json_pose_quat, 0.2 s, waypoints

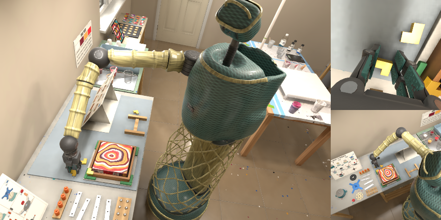R 809 -150 832, -1 0 -100, -82 57 1, 35. Base. Camera 890 648 2067, -46 -57 -68, -85 50 16
{"arm": {"position": [0.809, -0.150, 0.832], "rotation": [0.005, 0.465, -0.885, -0.003], "gripper": 0.035}, "base": [0.000, 0.000, 0.000]}

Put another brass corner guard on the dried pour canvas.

{"arm": {"position": [0.809, -0.151, 0.833], "gripper": 0.025}}
